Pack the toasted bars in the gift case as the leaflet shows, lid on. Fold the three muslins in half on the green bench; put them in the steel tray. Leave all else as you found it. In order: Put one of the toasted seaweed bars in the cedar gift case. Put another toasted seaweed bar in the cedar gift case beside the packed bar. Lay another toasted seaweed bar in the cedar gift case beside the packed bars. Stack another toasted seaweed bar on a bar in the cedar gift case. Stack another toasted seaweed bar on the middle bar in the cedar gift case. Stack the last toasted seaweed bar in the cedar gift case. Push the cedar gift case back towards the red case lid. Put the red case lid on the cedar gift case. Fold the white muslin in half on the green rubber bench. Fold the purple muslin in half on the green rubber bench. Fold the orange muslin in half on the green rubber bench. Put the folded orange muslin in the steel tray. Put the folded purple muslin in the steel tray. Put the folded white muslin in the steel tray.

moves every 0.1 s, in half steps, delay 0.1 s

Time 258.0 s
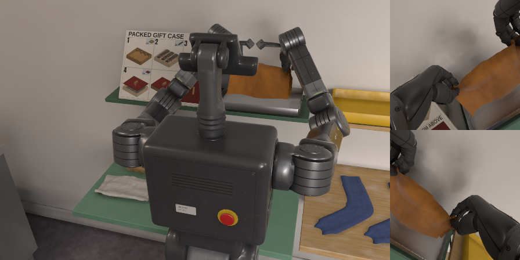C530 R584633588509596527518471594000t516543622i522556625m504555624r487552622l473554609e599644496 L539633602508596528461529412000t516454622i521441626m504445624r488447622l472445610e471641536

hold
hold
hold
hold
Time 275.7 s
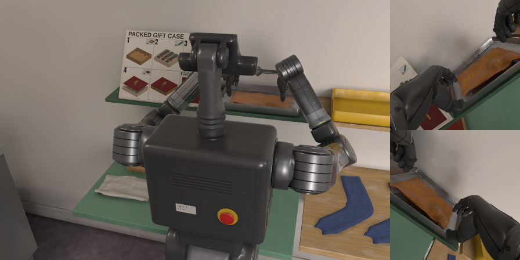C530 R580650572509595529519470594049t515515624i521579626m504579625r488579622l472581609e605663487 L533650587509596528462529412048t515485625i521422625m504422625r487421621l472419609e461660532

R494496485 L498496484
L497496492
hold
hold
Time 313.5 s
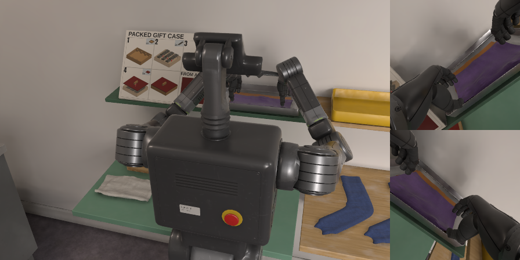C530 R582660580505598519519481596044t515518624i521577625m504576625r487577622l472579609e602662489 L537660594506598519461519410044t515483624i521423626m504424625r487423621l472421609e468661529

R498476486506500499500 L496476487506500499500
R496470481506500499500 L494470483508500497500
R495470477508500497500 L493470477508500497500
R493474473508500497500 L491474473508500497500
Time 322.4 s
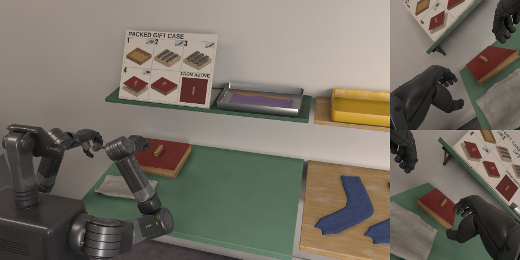C530 R437708562511593536517463591049t515515624i521579625m504579625r487579622l472581609e460739497 L391708575511593536463538415049t515485624i521421626m504421625r487421621l472419609e335738534

L500500500
R498502498 L501502496
R499506496e511500495 L499506494498500500500e492500501
R499514492498500500500e523500491 L499514492496500501500e479498503
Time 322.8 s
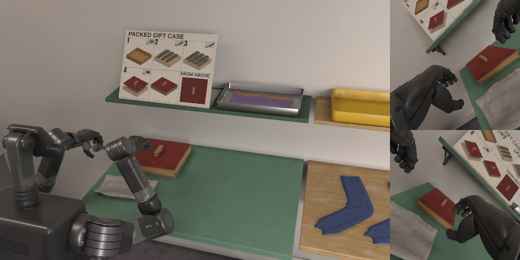C530 R437709562511593536517463591049t515515624i521579625m504579625r487579622l472581609e460739496 L391709575511593536463537415049t515485624i521421626m504421625r487421621l472419609e335738533

R501522490494500501500e534498486 L499522490494500501500e469496506
R502530488492498503500e536498482 L502530488494500501500e465496504
R502534488492498503500e529506479 L502534486492498501500e474504499
R502538486492498503500e517516478 L500536486492498503500
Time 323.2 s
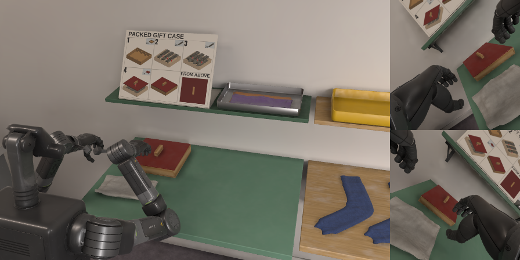C530 R437714560510594532517467593049t515515624i521579625m504579625r487579622l472581609e466738494 L391714574510594532463533413049t515485624i521421626m504421625r487421621l472419609e329738534

R500538486492500503500 L500538484492500503500
R500538486492500503500 L500538484492500503500
R500536486492498501500 L500536484492498503500
R502536486492498501500 L500536484492498503500
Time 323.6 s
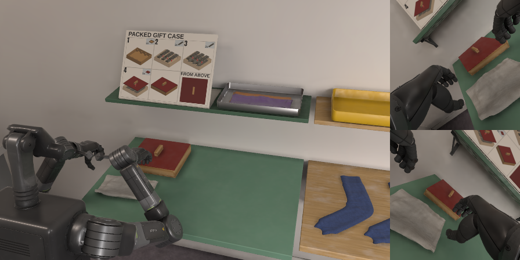C530 R437722557508596527517473595049t515515624i521579625m504579625r487579622l472581609e468742490 L391722571508596526463527411049t515485624i521421626m504421625r487421621l472419609e327741532

R502536486492498501500 L500536484492500503500
R502538488492500503500 L500538486492500503500
R500538488492500503500 L500538486492498501500
R500538486492500503500 L500538486492498501500
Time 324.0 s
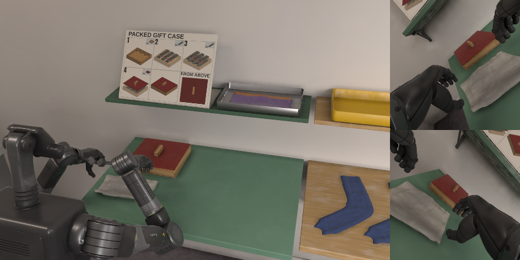C530 R437730555506598521516478596049t515515624i521579625m504579625r487579622l472581609e468746486 L391730568506598521464521409049t515485624i521421626m504421625r487421621l472419609e327745529

R500536486492498503500 L500536484492500503500
R500538486492498503500 L500536484492500503500
R502536488490500503500 L500536486490500503500
R499538490488500502500 L497538490487500504500
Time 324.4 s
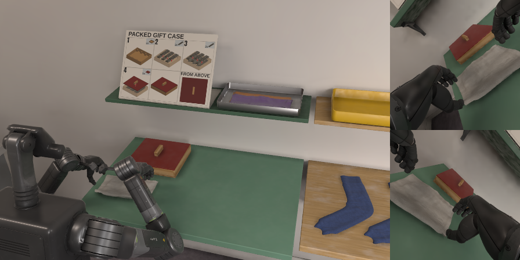C530 R437738552504599515516484597049t515515624i521579625m504579625r487579622l472581609e469750481 L391737564504599515464516408049t515485624i521421626m504421625r487421621l472419609e326749526

R499538492488500502500 L497538492485500504500
R497540494488500502500 L497540494485500504500
R497538496488500502500 L499538494488500502500
R498534498490500503500 L499536496492500503500
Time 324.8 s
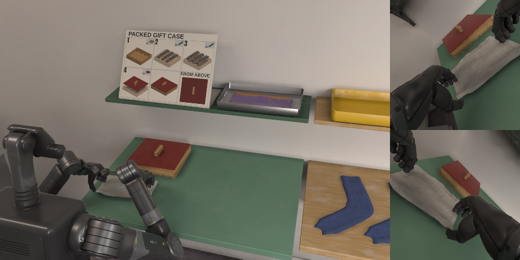C530 R437746550502600506516493598049t515515624i521579625m504579625r487579622l472581609e468752478 L391746563501600505463505407049t515485624i521421626m504421625r487421621l472419609e325751523

R498532498494500503500 L498534498494500501500
R500524498496500501500 L498526498
R500518498 L500516498498500500500
L500508498
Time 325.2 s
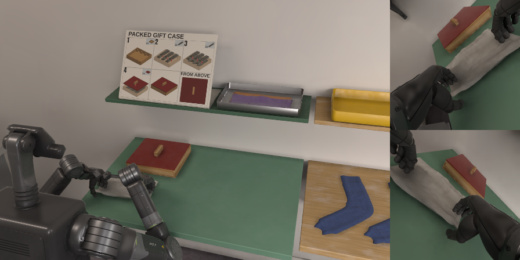C530 R437752550500600502516498599049t515515624i521579625m504579625r487579622l472581609e467754476 L391752562501600501463501407049t515485624i521421626m504421625r487421621l472419609e324754520

hold
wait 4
L498498500
hold
hold
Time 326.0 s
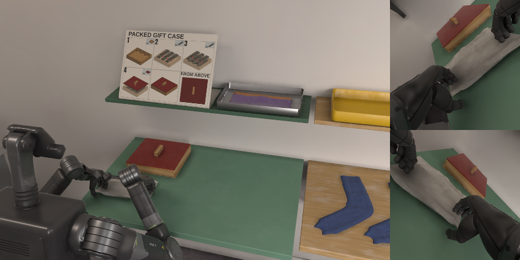C530 R437753550501600502516498599049t515515624i521579625m504579625r487579622l472581609e467755475 L390753562500600501463501407049t515485624i521421626m504421625r487421621l472419609e323754520

L500498500
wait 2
R500500498
R500504498 L498502498
R500508498 L498506498
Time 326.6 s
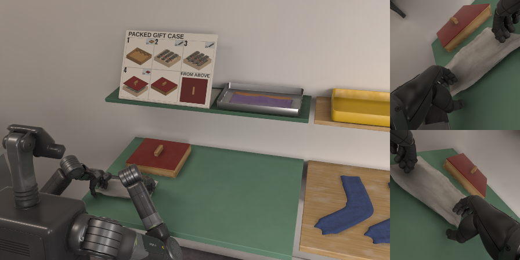C530 R437753550501600502516498599049t515515624i521579625m504579625r487579622l472581609e467755475 L390753563500600501463501407049t515485624i521421626m504421625r487421621l472419609e323754520

R498506500 L498508498
R498506498
R498504498
L500504500
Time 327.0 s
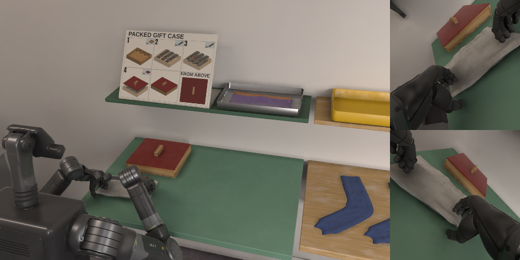C530 R437754550501600502516498599049t514515624i521579625m504579625r487579622l472581609e467755475 L390754562501600501463502407049t515485624i521421626m504421625r487421621l472419609e323755519

R498502500t501499501 Li500500499
Lt501500500
L498502498
hold
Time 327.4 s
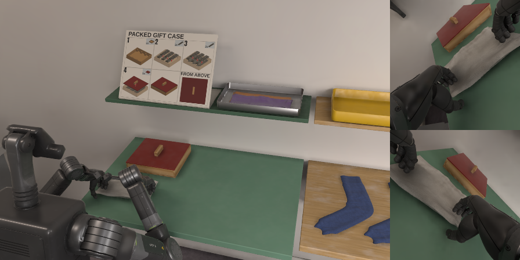C530 R437754550501600502516498599049t514515625i521579625m504579625r487579622l472581609e467755475 L390754563501600501463501407049t515486624i521421625m504422625r487421621l472419609e323755519

hold
R500502498t501504500i500496500m500496500r500496500l500495500 L500502498t500496500i500503500m500504500r500504500l500504500
R500502500t501510500i500491500m500491500r500490500l500490500 L502500500t500490500i500509500m500509500r500509500l500510500
R499500504t501506500i500494500m500495500r500494500l500494500 L501500504t500488500i500511500m500512500r500511500l500511500
R501500508t501508499i500498500m500499500r500496500l501496500 L501502506t500498500i500500501m500499500r500504500l500504500
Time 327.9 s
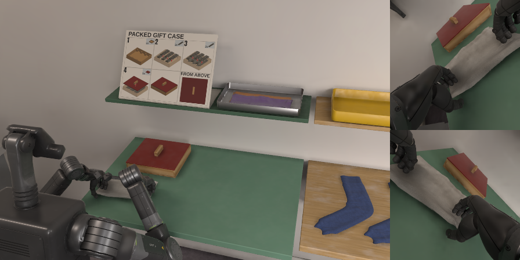C530 R437754550500600501516499599042t515516625i521573625m504573625r487573622l472574609e467755475 L391754563501600501463501407040t515481624i521426625m504427625r487427621l472425609e323755519

R501500508t501515497i500495499m500498499r500496500l501496500 L501502506t501493499i500502500m500501500r500504500l500503500
R501500506t501520496i500492499m500495499 L503500506t501486497i500505499m500502499r500503500l500503500
R501500506t501516496i500492498r500496500 L503500508t502481496i500509498m500506499
R501498506t501510497i500493498m500495499r500496500l500497500 L501500506t501485496r500503500l500503500
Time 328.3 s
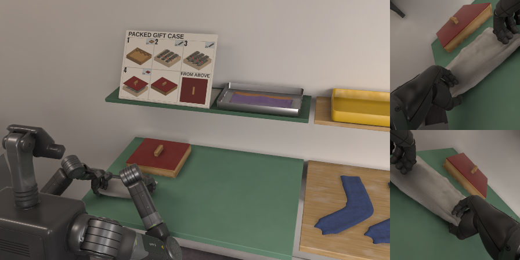C530 R437754552501600501516499599020t516533622i521567624m504569624r487568622l473570609e467754476 L391754564500600501463501407024t516471623i521432625m504431624r487433621l472431609e324754520

R499500506t500506498i500495499m500495499r500496500l500496500 L501498504t501491498i500506499m500504500r500503500l500503500
Li500504500m500503500r500503500l500503500
Rt500503500i500497500r500497500l500497500 L500500500t500497500i500504500m500503500r500503500l500503500
Rm500498500r500497500l500497500 Lt500498500m500502500r500503500l500503500
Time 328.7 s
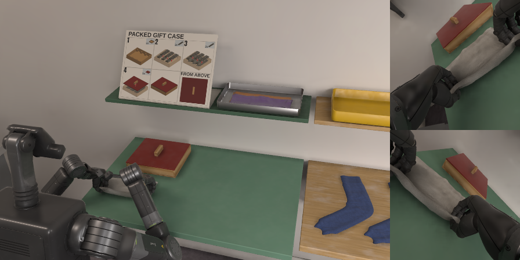C530 R437754553501600502516498599008t517540620i521561623m504564623r487564622l473566609e467754476 L392754565500600501463501407009t516461621i521438624m504436624r487436621l472434609e324754520

Rt499499502i500499501m500499501 Lt499501501i500502500r500504500l500503500
Rt499497502i500500501r500498500l500497500 Lt499503501i500501500m500501501l501503500
Rt499495502i500501501r500498500 Lt499504502i500500501
Ri500500501m500499501r500497500l500497500 Lt500504502r500501500l500502500
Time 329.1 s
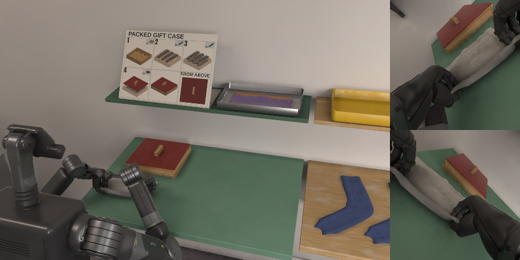C530 R437754553501600502516498599009t516538622i521561624m504563624r487561622l473563609e467754476 L392754566501600501463501407010t516463622i521439624m504437624r487440621l472438609e324754520

Rt499496501i500501501 Lr500501500
Rl500498500 Lm500501500r500502500l500502500
Rr500498500 Lr500503500l500502500
Rt500499501l500499500 Lt500501500
Rt500501500i499500500m500499500 Lt500499499i500501500m500502500
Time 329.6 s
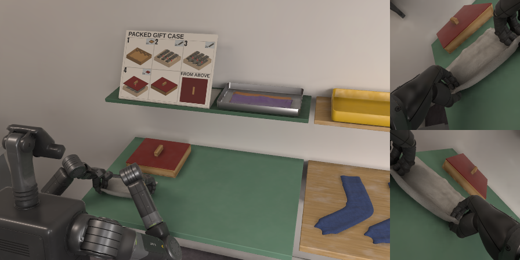C530 R437754553501600502516498599013t515534623i521561625m504562625r487558622l472560609e467754476 L392754566501600501463501407013t516466624i521439625m504438625r487442621l472440609e324754520

R500500502t500507498i500497499m500498499l500499500 L500500502t500493498i500504499m500503500
R501502504t501513496i500494498m500496499 L501500504t501487496i499507498m500504499
R501500506t501514495i500493498m500496499 L501500504t501487496i499507498m500504499
R501500504 L501500504t501489496i500506498m500503499l500501500
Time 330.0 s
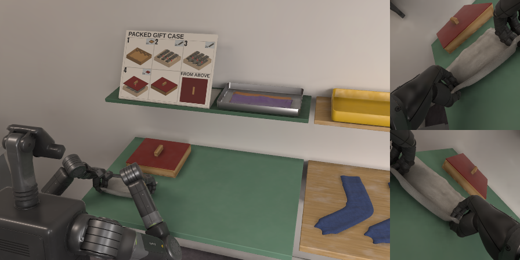C530 R438754554501600502516498599006t516539622i521558624m504560624r487557622l472559609e467754477 L392754566501600501463501407005t516461622i521442624m504440624r487444621l472441609e324754521

R499500504m500498500r500499500l500499500 L501500504m500503499r500501500l500502500
R499500504i500496499 L501500506
R499500504m500498500
Rt501506498i500495498r500499500l500499500 Li499505499m500502500r500501500
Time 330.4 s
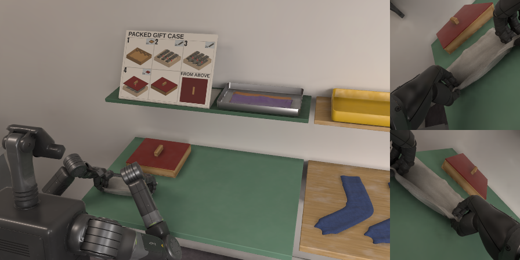C530 R438754555501600502516498599000t515543621i521557624m504558624r487556622l472558609e467754477 L392754567500600501463501407000t516458622i521444624m504443624r487444621l472443609e325753521

Rm500498499r500499500 L500502498
Rt501507498l500499500 Lt500491497
Rr500499500 Li500505499m500502500r500501500l500501500
hold
L498502500t501490496i500506498m500503499r500501500l500502500
Ri499494498 Lt501489496r500502500
hold
R500496500 L498498500
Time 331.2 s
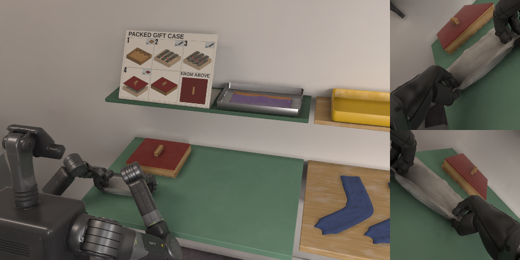C530 R438754555501600502516498599000t515544621i521557624m504557624r487555622l472557609e467754477 L392754567501600501463501407000t516459622i521445624m504444624r487447621l472445609e325753521

R500492500502500500500m500498500l500499500 L500494500502500500500
R500482502504500499500 L500484502504498501500
R500470502508500499500 L502470502508500499500
R500460502510500497500i500493498m500498499r500499500 L502460502510500497500
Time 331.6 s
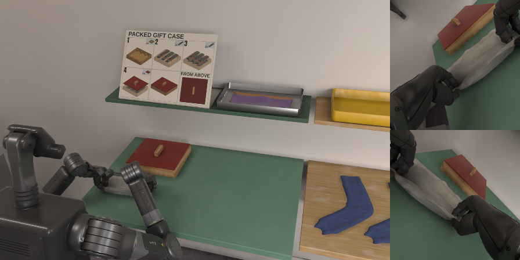C530 R438752556501600503516497599000t515544621i521557624m504557624r487555622l472556609e467753478 L392752568500600503464503407000t516458622i521444624m504444624r487448621l472445609e325753521

R501456504512500498500t502507498 L501456504512500498500
R503456508513500496500 L503456508513500496500
R503456510515500496500m500498500l500499500 L502456512515500496500
R503458510515500496500m500497499r500499500 L504458515515500496500
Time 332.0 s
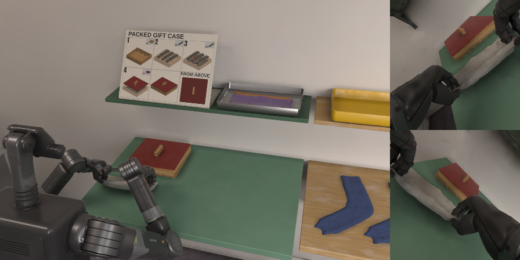C530 R439744558503599511516488598000t515545621i521557625m504556624r487554622l472556609e467751480 L393744570503599511464511407000t516458622i521444624m504444624r487448621l472445609e326751524

R504456513515500496500t502508497i499492497 L504458515515500496500
R506456515514500498500 L504456515515502496500
R504456515514500498500 L504456515515502496500
R502456512515500496500 L504456513515500496500
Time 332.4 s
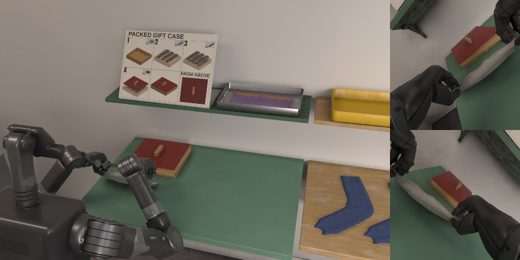C530 R440736561505598521516478596000t515545621i521557625m504556624r487553622l472555609e468749483 L394736574506598521464522409000t516458622i521444624m504444624r487448621l472445609e327748527

R503456510515502496500 L503458510515500496500
R503458506515502496500 L501458508515500496500
R501456504515500496500 L501456506514500498500
R500454500515500496500 L502454502513500496500
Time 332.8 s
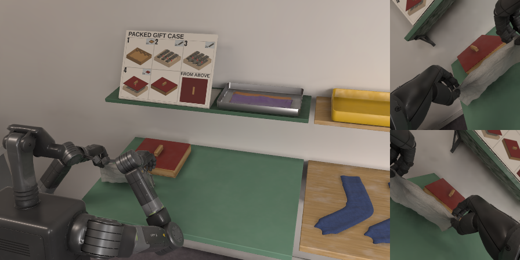C530 R440727563508595531516468593000t515545621i521557625m504556624r487553622l472555609e469746485 L395727576508595531465532412000t516458622i521444624m504444624r487448621l472445609e327745529

R500454498515500496500 L500454500513502496500
R499454496515502496500 L498452498515502496500
R499454496513502496500 L498454498514500498500
R499454496512500498500 L499454496515500496500e498482514
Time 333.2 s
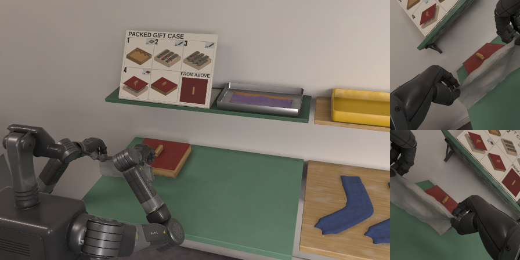C530 R441718564512591540515459590000t515545621i521557625m504556624r487553622l472555609e469744487 L395718577511591539465541416000t516458622i521444624m504444624r487448621l472445609e328742531

R499452496514500498500 L499454496515500496500
R499454496513500496500 L499454496513500496500
R499454494513500496500 L499454496510500497500
R499454494510500497500 L499454494510500497500
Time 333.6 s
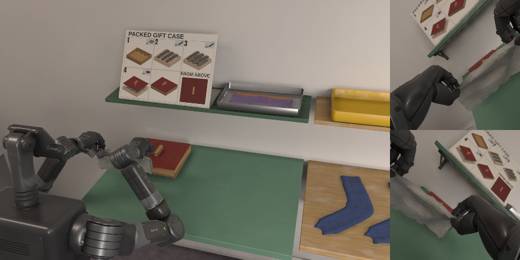C530 R441709564514587548514451586000t515545621i521557625m504556624r487553622l472555609e469741490 L395709577513587547466549420000t516458622i521444624m504444624r487448621l472445609e329739534

R497454492510500497500e506478513 L499452494510500497500
R497452494510500497500 L497452494510500497500
R499454492510500497500 L497452494510500497500
R499456494510500497500 L499458492510500497500
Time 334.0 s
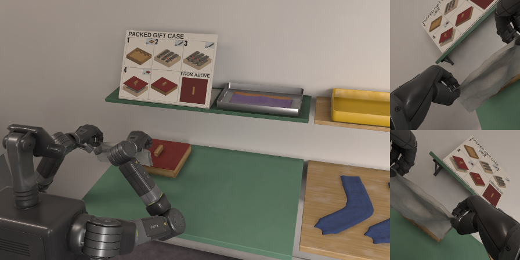C530 R440700563515583554513444582000t515545621i521557625m504556624r487553622l472555609e470737493 L395700576515583553467555423000t516458622i521444624m504444624r487448621l472445609e330735536

R499460494508500497500 L499462494508500497500
R497468496506500497500 L499468494506500497500
R499478496504500499500 L499476496506500499500
R499486496 L498486498
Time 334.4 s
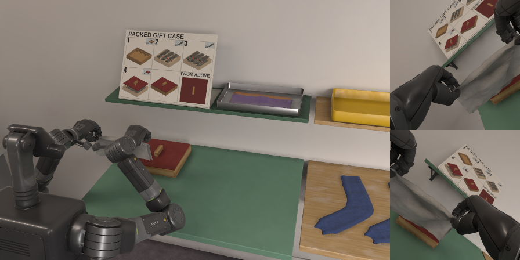C530 R440693562517580558512440579000t515545621i521557625m504556624r487553622l472555609e470733495 L395693575517580558468560426000t516458622i521444624m504444624r487448621l472445609e332731538

R501492496502500500500 L498494498
R498496498
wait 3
L498496498
R499490496e496496498 L498490498e501494496
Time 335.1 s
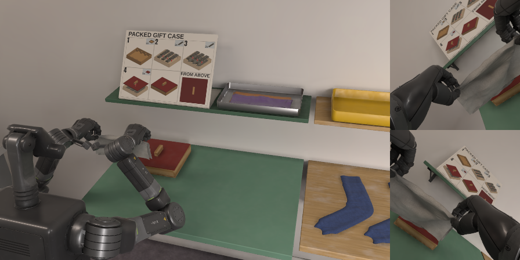C530 R440692562517579559512439578000t515545621i521557625m504556624r487553622l472555609e470732496 L395692575516579559468561427000t516458622i521444624m504444624r487448621l472445609e332730539

R499478496e491488495 L499478496e503488490
R499464496502500500500e487476488 L499466496e506478483
R499458496e486468484 L499458494502500498500e505470476
R499450496e486458482 L499450496e503462476
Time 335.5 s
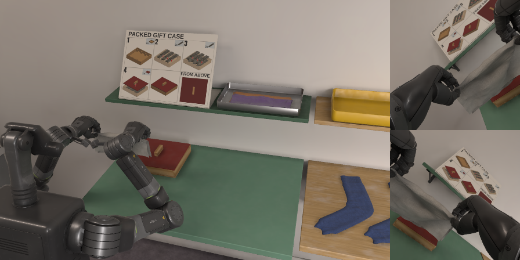C530 R440688562517579559512439578000t515545621i521557625m504556624r487553622l472555609e469730495 L395688575516579559468561427000t516458622i521444624m504444624r487448621l472445609e333728537

R499444496e486452486 L498444498e505454478
R500442498500500498500e487448488 L498440500e506450481
R500450498e490456485 L500450498e504456480
R500456500e490458483 L500456498e501458480
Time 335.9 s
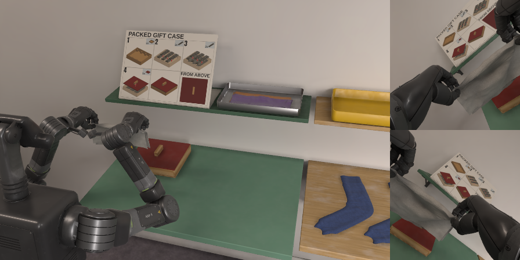C530 R440677561517578560512438578000t515545621i521557625m504556624r487553622l472555609e466720493 L395677575517579560468562428000t516458622i521444624m504444624r487448621l472445609e334719533

R498454498e492456483 L500456498e499458480
R498452498e492456485 L498452500e498456482
R500452498e492456487 L498452498e500456484
R500456500e492458487 L498456498e500456486
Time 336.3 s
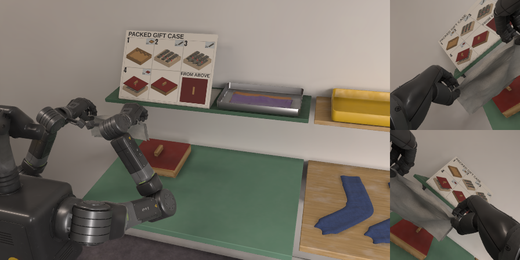C530 R440668561517578560511438578000t515545621i521557625m504556624r487553622l472555609e464711490 L395668575517579559468562428000t516458622i521444624m504444624r487448621l472445609e334710529

R500458500e494458487 L500460500e498460486
R500458498e493458489 L500458500e500458486
R498456498e493458489 L498456498e502458486
R498454498e493456491 L498454498e504456486
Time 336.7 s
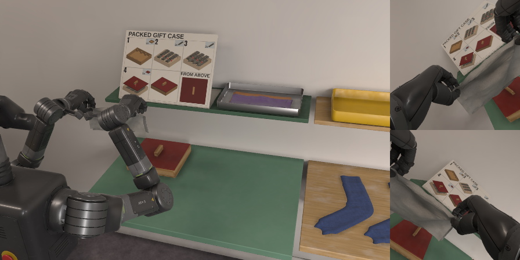C530 R440660561517578560512438578000t515545621i521557625m504556624r487553622l472555609e463702487 L395660575517579559468562428000t516458622i521444624m504444624r487448621l472445609e334701526

R498458500e493458489 L498458498e502458488
R500458500e493458491 L500456500500500500500e503456488
R500456500e493458493 L500456500e503458488
R500456498e493458493 L500456498e503458490
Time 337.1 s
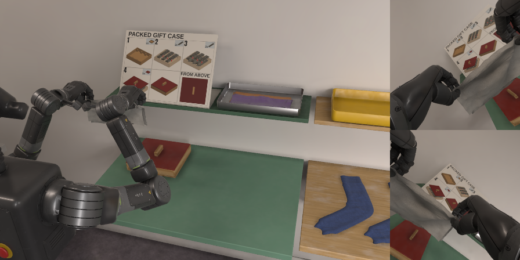C530 R440651562517578560511438578000t515545621i521557625m504556624r487553622l472555609e461694485 L395651575517579559468561428000t516458622i521444624m504444624r487448621l472445609e334693524

R498456498500500502500e493458495 L498456498e503458490
R498458498e493458495 L498458498500500500500e503460490
R498458498e492460497 L498458500e505460491
R500458498e492460497 L500458500e507460493
